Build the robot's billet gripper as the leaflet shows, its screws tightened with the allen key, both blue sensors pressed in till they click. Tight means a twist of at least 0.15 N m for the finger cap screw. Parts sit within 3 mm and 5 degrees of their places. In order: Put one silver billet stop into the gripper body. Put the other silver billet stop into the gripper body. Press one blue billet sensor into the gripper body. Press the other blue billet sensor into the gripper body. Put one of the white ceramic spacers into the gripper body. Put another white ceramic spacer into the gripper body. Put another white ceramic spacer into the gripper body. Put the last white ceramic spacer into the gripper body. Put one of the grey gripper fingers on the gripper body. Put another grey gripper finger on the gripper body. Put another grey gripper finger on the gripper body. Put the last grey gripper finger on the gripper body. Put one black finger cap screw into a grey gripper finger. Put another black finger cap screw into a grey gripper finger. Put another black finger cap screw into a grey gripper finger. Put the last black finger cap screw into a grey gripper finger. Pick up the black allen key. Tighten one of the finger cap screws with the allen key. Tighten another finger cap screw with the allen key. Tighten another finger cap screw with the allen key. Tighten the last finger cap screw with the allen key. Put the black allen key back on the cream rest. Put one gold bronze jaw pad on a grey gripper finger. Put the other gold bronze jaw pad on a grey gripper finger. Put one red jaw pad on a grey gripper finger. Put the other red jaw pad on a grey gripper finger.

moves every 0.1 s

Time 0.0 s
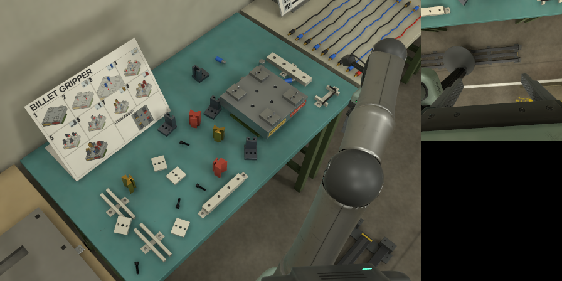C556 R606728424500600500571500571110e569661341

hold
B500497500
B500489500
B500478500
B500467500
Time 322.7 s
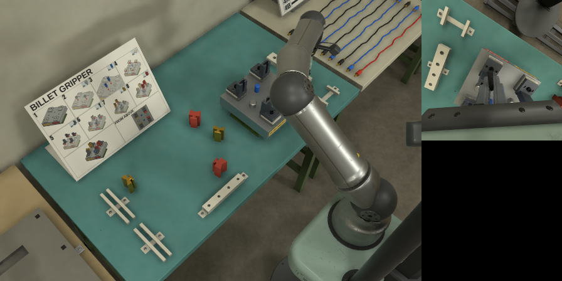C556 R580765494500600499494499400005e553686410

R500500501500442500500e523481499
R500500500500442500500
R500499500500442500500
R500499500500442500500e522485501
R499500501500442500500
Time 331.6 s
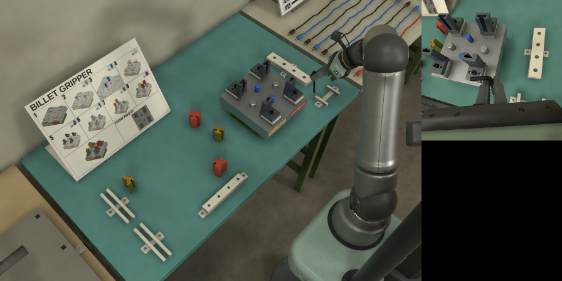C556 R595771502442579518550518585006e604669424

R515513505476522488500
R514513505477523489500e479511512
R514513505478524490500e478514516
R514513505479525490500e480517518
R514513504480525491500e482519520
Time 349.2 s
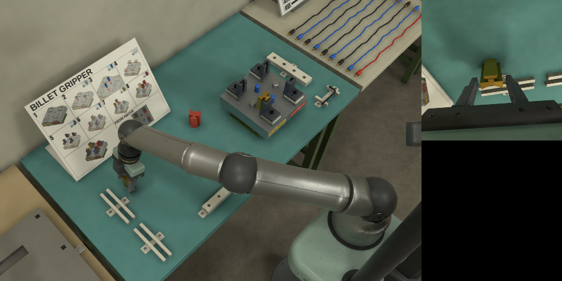C556 R439802415479596484562500422052e524719377

R500500500500500500460
R500500500500500500460
R500500500500500500460
R500500500501500500490
R500500500501500500490
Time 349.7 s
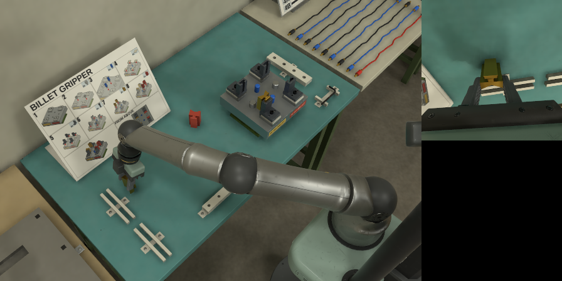C556 R439802415479597484562501422038e524719377

R500500500500500500490
hold
hold
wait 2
R501492502
R505483504500499499500
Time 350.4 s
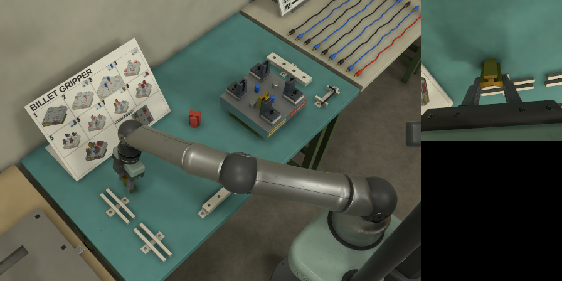C556 R439801415479596484562500422038e525719377

R515475512501496499500
R526471520502492499500e509477502
R536470527502485499500e512474505
R541471531503478498500
R544473534503476498500
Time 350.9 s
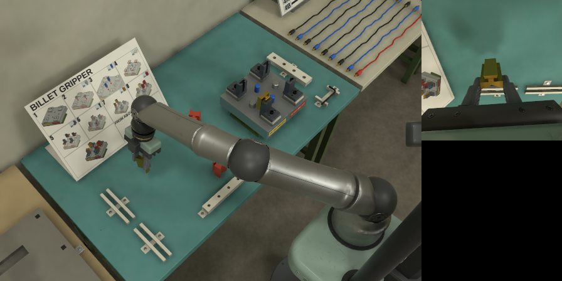C556 R455786427485597484578502438038e530706380

R545475534503475498500
R546476535502474498500
R546477535502475498500
R546478535501475498500e514484517
R547478535501474498500e514486517
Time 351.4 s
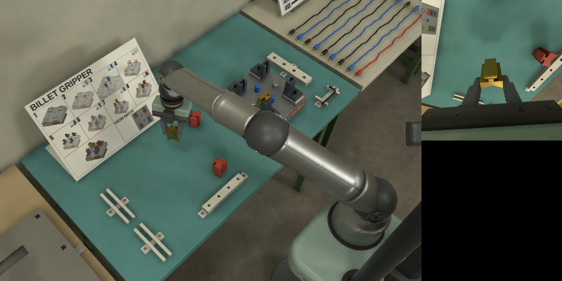C556 R480774446495598483598501480038e539694390

R547479536500474498500e515487520
R547480536499475498500
R546481536499475498500
R547482536499475498500
R548482536498475499500
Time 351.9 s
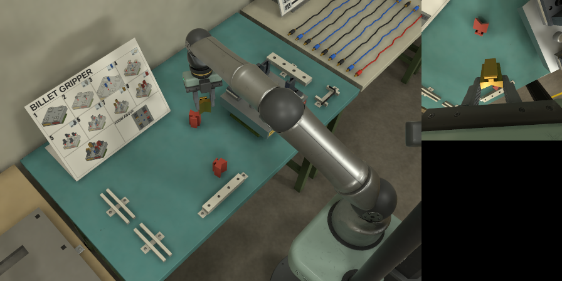C556 R505763466507598482596498529038e548687401

R547483536497475499500e514496523
R547485537497475498500e512499523
R546488536497476498500e513500524
R543492533497482499500e512501522
R536496527498488500500
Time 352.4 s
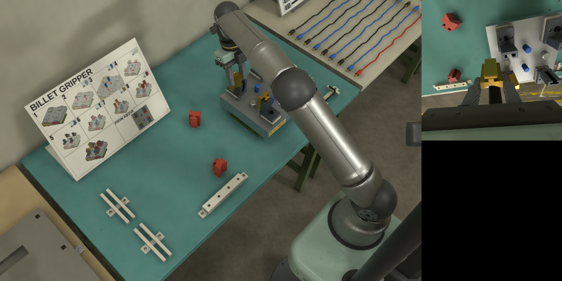C556 R531756486517597481575500567038e556686414

R524502518499494500500
R513505510500498499500
R505504505500499499500
R502501502
hold
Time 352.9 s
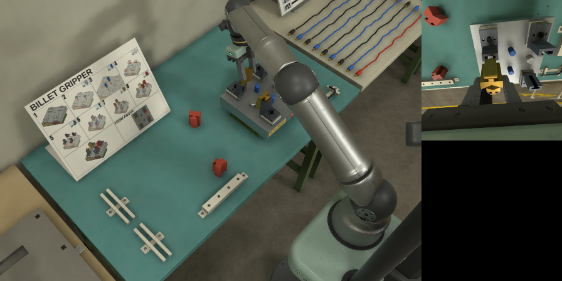C556 R538758492519596481570500571038e557687419

R500499500
hold
hold
R499502499
R499505499
R499506499
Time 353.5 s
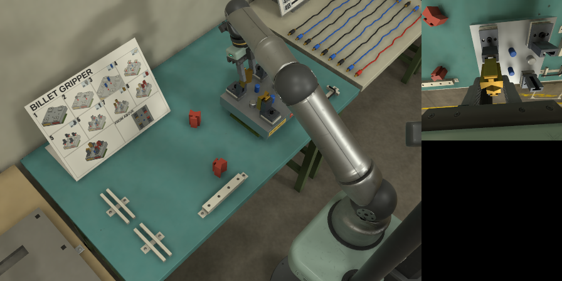C556 R538760492519596481570500571038e557688418

R500505500
hold
R500500500
hold
hold
R500506500
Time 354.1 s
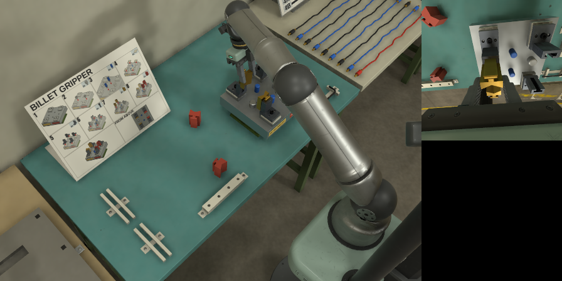C556 R538761492519596481570500571038e557688419

R500513500
R500517500
R500518500
R500517500
R500513500
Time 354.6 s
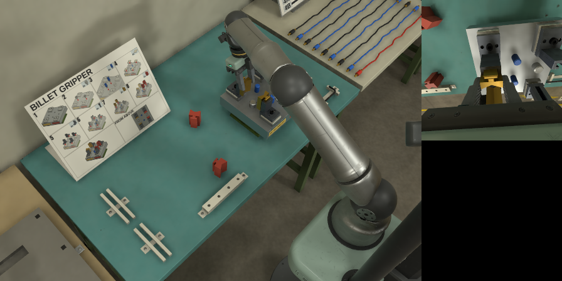C556 R538771492519596481570500571038e555690420

R500507500
hold
hold
R500501500500500500510
hold
hold
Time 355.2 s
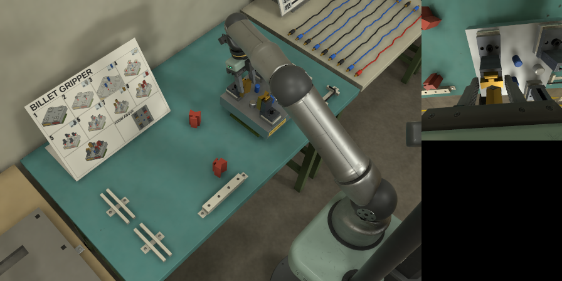C556 R538772492519596481570500571048e555691420

hold
hold
hold
R500491500500500500504
R500481499
R500468498501499501500
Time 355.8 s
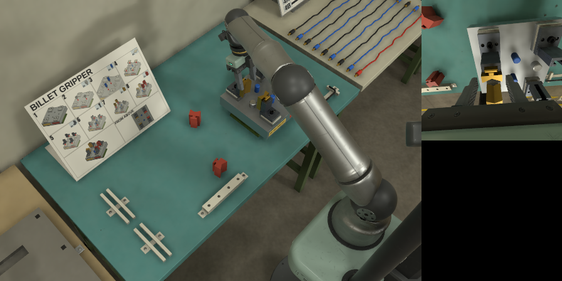C556 R538767491518597482570500571052e556689419

R498458495502499502500e508485488
R495451487502498503500
R491453478502497503500
R487470464503498504500
R482492452503498504500
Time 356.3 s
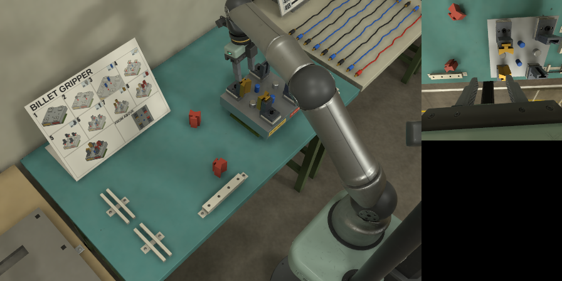C556 R533746479512598487567501574052e563677407

R481513449502497503500
R483527453503497503500
R484536456503497504500e506490472
R485539457503497504500
R485542460503497504500
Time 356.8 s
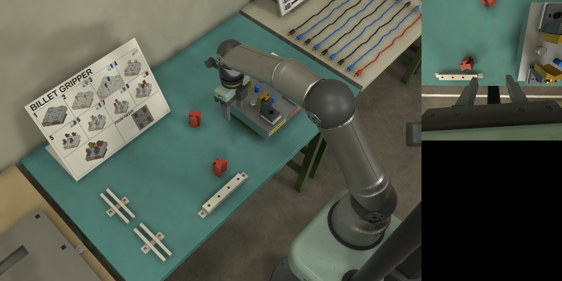C556 R524763453506600494563501578052e568669390

R486544462503497504500
R486545464503497503500
R486545466503497503500
R489542471502498503500
R492536476502499502500e485508492
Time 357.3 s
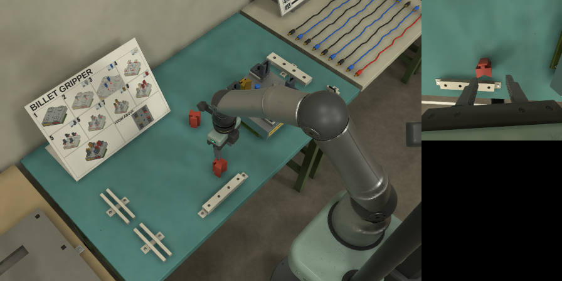C556 R517788435501600499559500581052e564671383

R494526484e487507493
R497517491e492506498
R499509496500500501500e497503500
hold
R500501500
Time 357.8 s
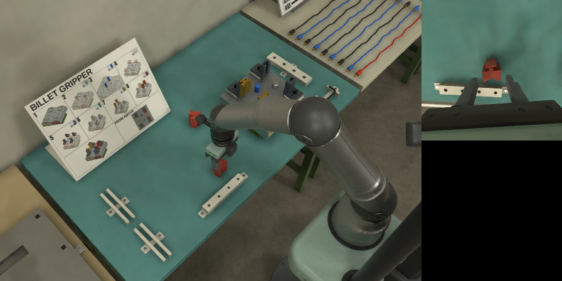C556 R516794431500600500559500581052e560674382

hold
R500500500
hold
R500500500
R499504501
R498509501
